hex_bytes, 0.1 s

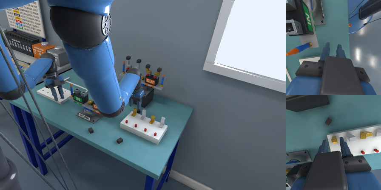R 21 675 918, 10 98 18, 88 0 -47, 42. L -423 676 935, 24 94 -24, -71 0 -71, 25. Base. Camera 779, 5 55 84, 100 -10 0

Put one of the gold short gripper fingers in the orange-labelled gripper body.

7F58048548008008008E5800800800800800800BA9800800800
